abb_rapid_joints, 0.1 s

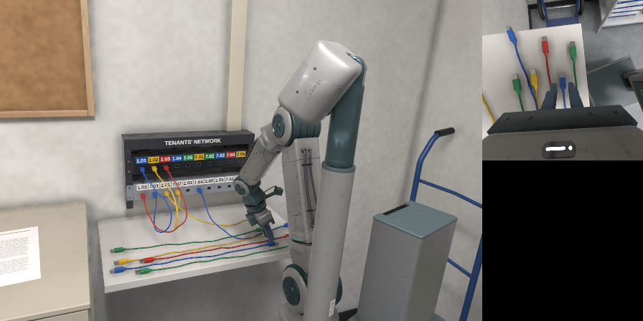R joints 12 14 -3 126 -34 47 117, 404 -186 40, -12 -40 -91, -96 29 0, 22. Torso joints 373. Base. Camera -416 627 660, 74 -61 -30, -62 -78 5
MoveAbsJ [11.8,13.8,-3.1,125.6,-34.1,46.8,117.3], vmax, fine, tool0;
g_MoveTo 21.8;
Set_torso [373.3];
Set_base [0.0,0.0,0.0];

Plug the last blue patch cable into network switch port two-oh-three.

MoveAbsJ [12.1,15.8,-3.8,126.6,-35.3,43.7,118.6], vmax, fine, tool0;
Set_base [0.1,0.0,0.0];
